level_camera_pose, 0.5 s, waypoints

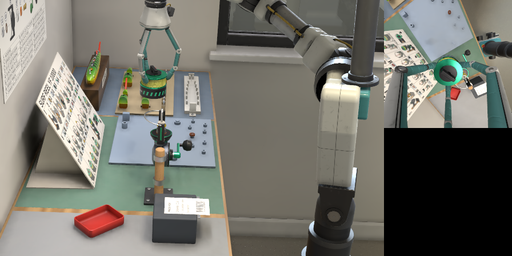R -76 648 1715, 0 100 0, 52 0 -86, 64, tips 0 -38 198, 34 19 199, -33 20 199. Camera 951, 2 43 90, 100 -5 0
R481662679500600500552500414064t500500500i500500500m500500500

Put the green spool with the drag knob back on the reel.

R488660656500600500552500414049t500514497i480488495m519489496
